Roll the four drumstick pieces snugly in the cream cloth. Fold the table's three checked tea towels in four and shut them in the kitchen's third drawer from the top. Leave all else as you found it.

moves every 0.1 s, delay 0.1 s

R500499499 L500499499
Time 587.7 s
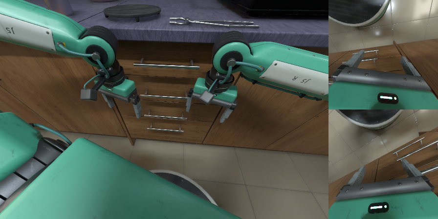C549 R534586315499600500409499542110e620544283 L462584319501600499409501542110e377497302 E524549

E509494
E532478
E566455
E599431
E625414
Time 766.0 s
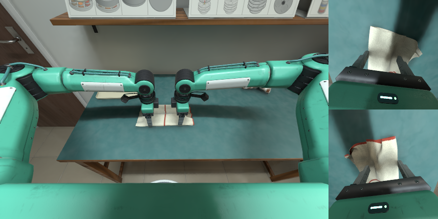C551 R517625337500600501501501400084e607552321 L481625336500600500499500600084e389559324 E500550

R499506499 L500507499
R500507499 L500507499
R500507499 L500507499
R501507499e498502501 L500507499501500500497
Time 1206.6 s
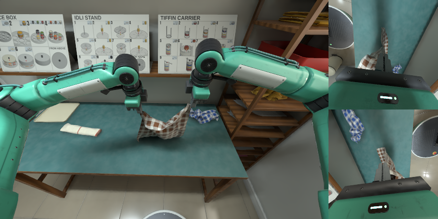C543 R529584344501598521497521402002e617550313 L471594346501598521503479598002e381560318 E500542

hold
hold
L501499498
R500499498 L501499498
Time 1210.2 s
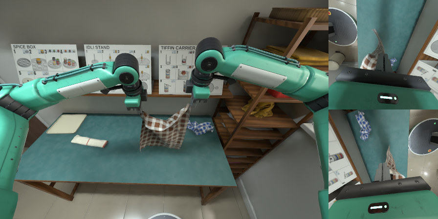C543 R529583344501598521497521402002e617550312 L471593345501598521503479598002e382559318 E500542

hold
hold
hold
hold
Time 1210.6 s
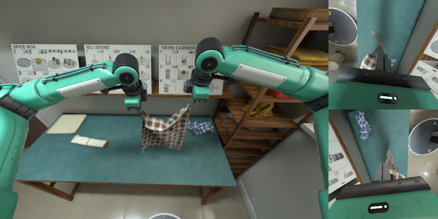C543 R529583344501598521497521402002e617550312 L471593345501598521503479598002e382559318 E500542

hold
hold
hold
hold
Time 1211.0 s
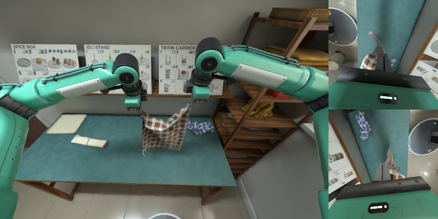C543 R529583344501598521497521402002e617550312 L471593345501598521503479598002e382559318 E500542

hold
hold
hold
hold
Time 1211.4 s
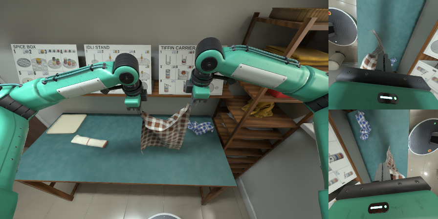C543 R529583344501598521497521402002e617550312 L471593345501598521503479598002e382559318 E500542

hold
hold
hold
hold
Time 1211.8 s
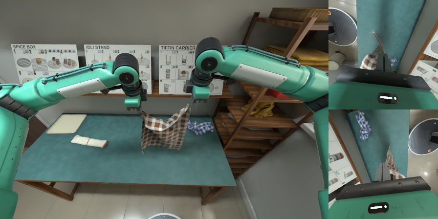C543 R529583344501598521497521402002e617550312 L471593345501598521503479598002e382559318 E500542

hold
hold
hold
hold
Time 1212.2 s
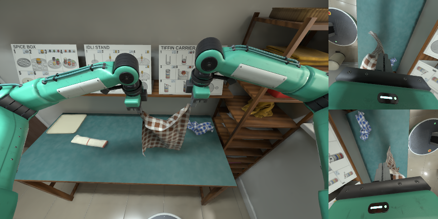C543 R529583344501598521497521402002e617550312 L471593345501598521503479598002e382559318 E500542

hold
hold
hold
hold
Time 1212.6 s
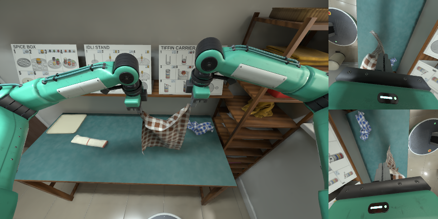C543 R529583344501598521497521402002e617550312 L471593345501598521503479598002e382559318 E500542

hold
hold
hold
hold
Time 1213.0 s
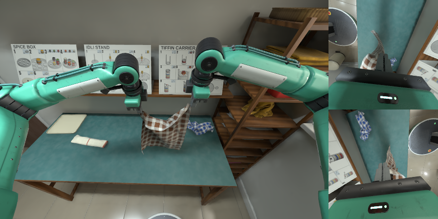C543 R529583344501598521497521402002e617550312 L471593345501598521503479598002e382559318 E500542

hold
hold
hold
hold
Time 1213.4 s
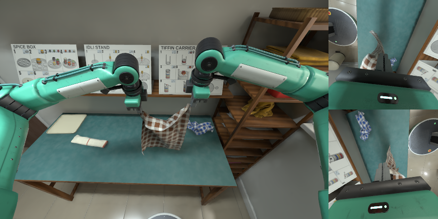C543 R529583344501598521497521402002e617550312 L471593345501598521503479598002e382559318 E500542

hold
hold
hold
hold
hold
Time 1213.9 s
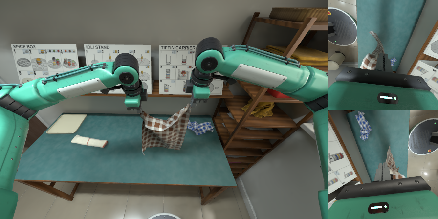C543 R529583344501598521497521402002e617550312 L471593345501598521503479598002e382559318 E500542

R505499498499500500500 L496500499499500500500
R510499498497500500500 L491500499498500500500
R512499498497500500500 L489501499497500500500
R512499498497500500500 L490501499497500500500
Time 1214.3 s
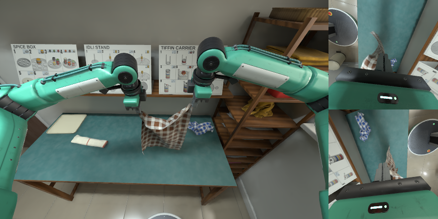C543 R531583344501598518497518402002e619550311 L469594346501598519503481598002e379560316 E500542

R512499498497500500500 L490501500497500500500
R512499498497500500500 L490500500497500500500
R508499498498500500500 L494500499
R503499499
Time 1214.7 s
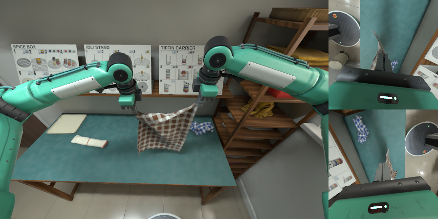C543 R536583343500599514497514401002e622551308 L465594346501599514503486599002e377561315 E500542

hold
hold
hold
hold
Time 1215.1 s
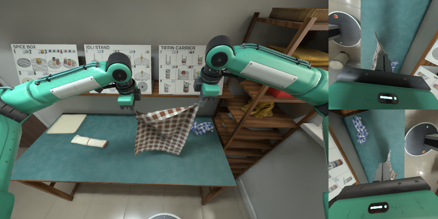C543 R536583344500599514497514401002e622551308 L465594346500599514503486599002e377561315 E500542

L500499499
L500499500
hold
hold
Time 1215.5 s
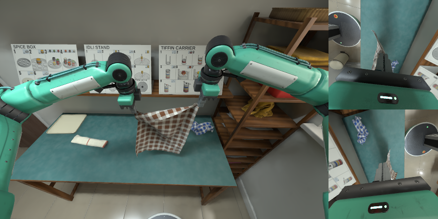C543 R536583344500599514497514401002e622551309 L465594346500599514503486599002e377561315 E500542

hold
hold
B495504499
B485512499
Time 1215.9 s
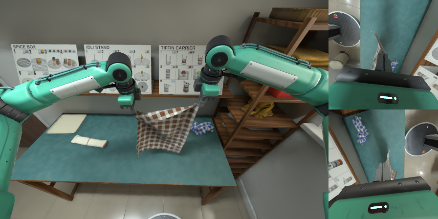C543 R536583343500599514497514401002e622551308 L465594346500599514503486599002e376561314 E500542

B472522498
B463530497
B459534496
B461532497
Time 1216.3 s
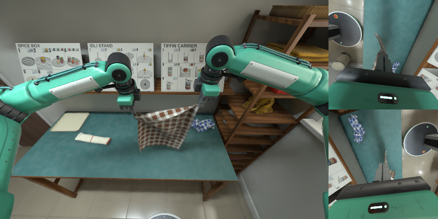C543 R536583342500599514497514401002e619551305 L464594345500599514503486599002e374560311 E500542

B469525498
B481516498
hold
hold
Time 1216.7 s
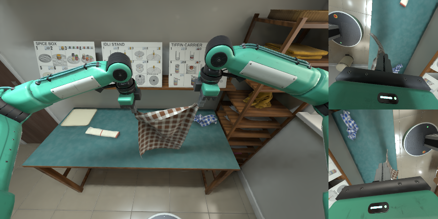C543 R537583345501599514497514401002e624552311 L465594348501599515503485599002e379561318 E500542

hold
hold
hold
hold
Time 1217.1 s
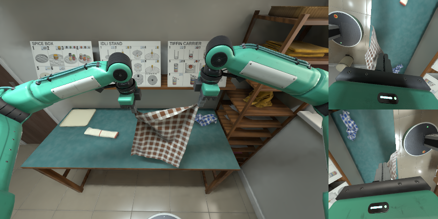C543 R536583343500599514497514401002e622551308 L465594346500599514503486599002e376561314 E500542

hold
hold
hold
hold
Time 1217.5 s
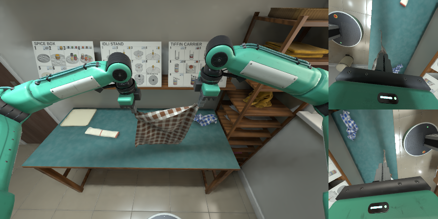C543 R536583344500599514497514401002e622551308 L465594346501599514503486599002e377561315 E500542

hold
hold
hold
hold
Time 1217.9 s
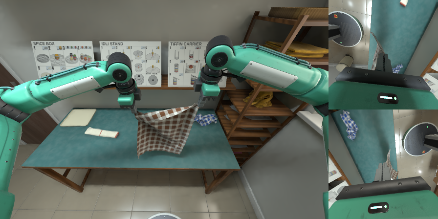C543 R536583343500599514497514401002e622551309 L465594346500599514503486599002e377561315 E500542

hold
hold
hold
hold
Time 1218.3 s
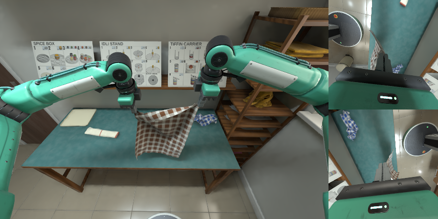C543 R536583344500599514497514401002e622551308 L465594346500599514503486599002e377561315 E500542

hold
hold
hold
hold
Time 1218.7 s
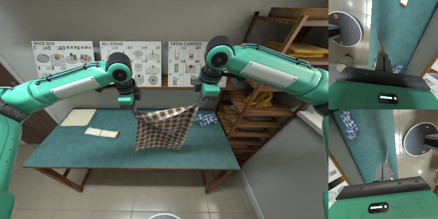C543 R536583343500599514497514401002e622551309 L465594346500599514503486599002e377561315 E500542

hold
hold
hold
hold
